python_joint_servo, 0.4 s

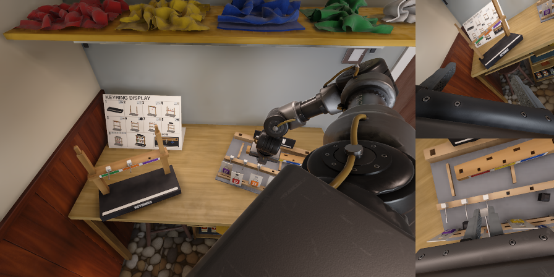R joints 63 81 -110 107 -42 -39 -6, 330 -610 135, 18 -35 -92, -91 -41 -2, 15. L joints -27 34 -24 139 -5 -26 150, 341 138 268, 75 -59 -30, -59 -40 -70, 110. Torso joints 928. Base. Head -45 46. Camera 106 -57 825, 49 -49 -72, -71 -71 0
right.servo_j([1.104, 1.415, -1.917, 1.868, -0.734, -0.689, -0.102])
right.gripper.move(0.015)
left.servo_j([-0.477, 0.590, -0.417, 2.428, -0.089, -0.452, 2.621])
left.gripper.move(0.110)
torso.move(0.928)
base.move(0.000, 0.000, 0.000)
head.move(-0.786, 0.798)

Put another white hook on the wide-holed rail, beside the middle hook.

right.servo_j([1.246, 1.124, -1.906, 1.978, -1.163, -0.826, 0.367])
right.gripper.move(0.000)
left.servo_j([-0.478, 0.590, -0.417, 2.427, -0.089, -0.450, 2.621])
head.move(-0.788, 0.798)
